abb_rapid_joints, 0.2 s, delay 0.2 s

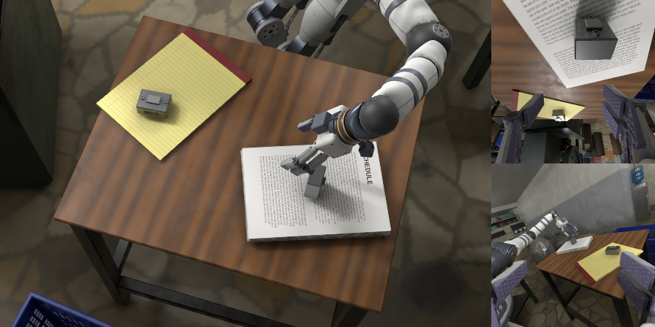R joints 151 66 46 107 16 -55 99, 404 -121 236, 1 100 -7, 93 -4 -38, 120. L joints 169 92 58 71 111 96 119, 378 545 139, 38 -39 -83, 71 70 0, 84. Torso joints 365. Camera 800 1034 1367, -23 -37 -90, -88 48 2
T_ROB_R: MoveAbsJ [151.4,65.7,45.7,107.4,15.7,-54.8,98.7], vmax, fine, tool0;
T_ROB_R: g_MoveTo 120.0;
T_ROB_L: MoveAbsJ [168.7,92.3,58.2,70.8,111.3,96.0,119.0], vmax, fine, tool0;
T_ROB_L: g_MoveTo 83.9;
Set_torso [365.3];

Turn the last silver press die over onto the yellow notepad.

T_ROB_L: MoveAbsJ [166.4,86.8,56.5,45.1,109.5,103.7,96.3], vmax, fine, tool0;
T_ROB_L: g_MoveTo 86.9;
